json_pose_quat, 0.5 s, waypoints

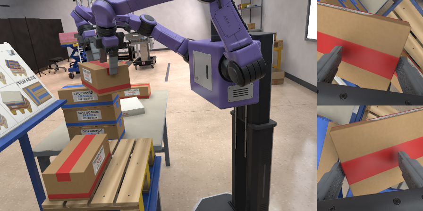R 572 -152 429, -11 33 -94, -28 89 35, 94. L 519 20 428, 10 -33 -94, -28 90 -35, 94. Base. Camera 531 986 565, -19 -93 -32, -97 23 -9
{"right": {"position": [0.572, -0.152, 0.429], "rotation": [0.031, 0.147, -0.973, -0.176], "gripper": 0.094}, "left": {"position": [0.519, 0.020, 0.428], "rotation": [0.026, -0.148, 0.973, -0.174], "gripper": 0.094}, "base": [0.000, 0.000, 0.000]}

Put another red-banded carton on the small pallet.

{"right": {"position": [0.566, -0.140, 0.435], "rotation": [0.031, 0.151, -0.968, -0.197]}, "left": {"position": [0.519, 0.010, 0.434], "rotation": [0.030, -0.149, 0.969, -0.196]}}
